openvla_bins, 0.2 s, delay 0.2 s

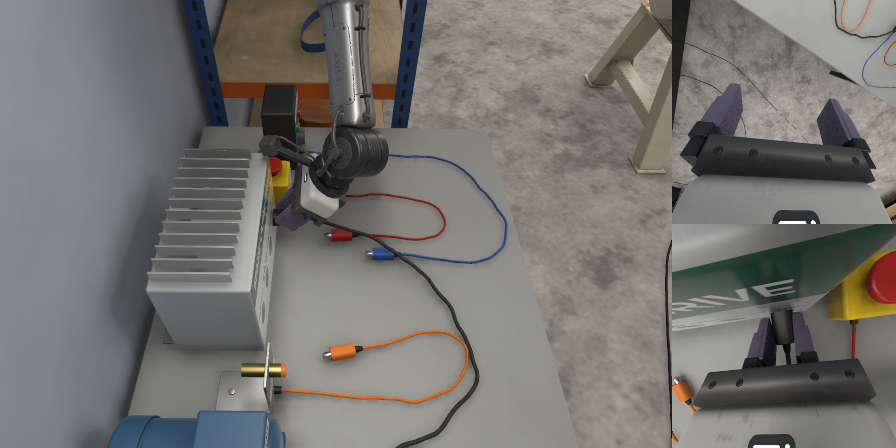R -78 -17 817, -62 49 61, 0 -78 63, 24. L 454 56 295, -31 68 66, -32 -73 60, 94. Camera 1569, 1 -63 -78

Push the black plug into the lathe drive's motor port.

128 128 128 128 128 128 97 128 128 128 128 128 128 255
